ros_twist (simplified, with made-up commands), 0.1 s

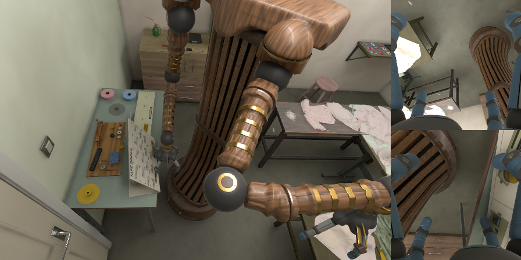R 287 -96 33, 0 0 -100, 12 -99 0, 160, tips 0 -90 179, 90 0 179, 0 89 179, -89 0 179. L 219 691 601, 0 0 -100, 94 -34 0, 195, tips 0 110 179, 110 0 179, 0 -110 179, -110 0 179. Base. Camera 734 451 1339, -48 -38 -79, -71 70 10

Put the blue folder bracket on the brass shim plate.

right_twist: {linear: {x: 0.026, y: 0.010, z: -0.003}, angular: {x: 0.00, y: 0.00, z: -0.07}}
right_gripper: {position: 0.160}
right_thumb: {thumb_x: 0.000, thumb_y: 0.000, thumb_z: 0.000}
right_index: {index_x: 0.000, index_y: 0.000, index_z: 0.000}
right_middle: {middle_x: 0.000, middle_y: 0.000, middle_z: 0.000}
right_ring: {ring_x: 0.000, ring_y: 0.000, ring_z: 0.000}
left_twist: {linear: {x: 0.000, y: 0.000, z: 0.000}, angular: {x: 0.00, y: 0.00, z: 0.00}}
left_gripper: {position: 0.195}
left_thumb: {thumb_x: 0.000, thumb_y: 0.000, thumb_z: 0.000}
left_index: {index_x: 0.000, index_y: 0.000, index_z: 0.000}
left_middle: {middle_x: 0.000, middle_y: 0.000, middle_z: 0.000}
left_ring: {ring_x: 0.000, ring_y: 0.000, ring_z: 0.000}
cmd_vel: {linear: {x: 0.000, y: 0.000}, angular: {z: 0.00}}
